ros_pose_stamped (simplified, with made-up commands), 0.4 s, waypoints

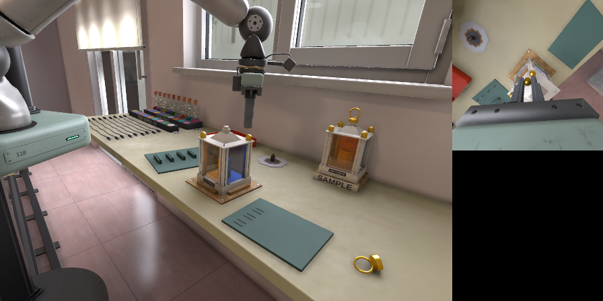R 615 208 918, 0 0 -100, 21 -98 0, 14. Base. Camera 715 -400 1052, -23 91 -33, 96 26 5
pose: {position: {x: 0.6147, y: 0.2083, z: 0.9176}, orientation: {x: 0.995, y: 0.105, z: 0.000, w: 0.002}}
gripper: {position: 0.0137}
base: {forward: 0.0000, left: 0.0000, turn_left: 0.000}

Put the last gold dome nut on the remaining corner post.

pose: {position: {x: 0.6057, y: 0.1889, z: 0.9231}, orientation: {x: 0.897, y: 0.442, z: 0.001, w: 0.001}}
gripper: {position: 0.0000}
base: {forward: -0.0001, left: 0.0001, turn_left: 0.000}
